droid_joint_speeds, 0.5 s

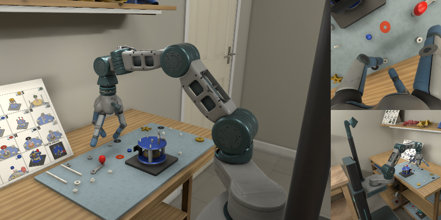R joints 44 -51 37 70 0 73 -14, 649 -61 60, 1 0 -100, 94 35 1, 27, tips 0 -23 158, 124 0 138, 0 23 158, -124 0 138. Torso joints 522. Base. Camera -105 641 507, 55 -77 -32, -81 -58 2

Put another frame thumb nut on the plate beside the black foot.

[0.03, -0.02, 0.06, 0.07, 0.00, -0.13, 0.00, 0.83, 0.000, 0.000, 0.000, 0.000, 0.000, 0.000, 0.000, 0.000, 0.000, 0.000, 0.000, 0.000, 0.000, 0.000, 0.000, 0.000]
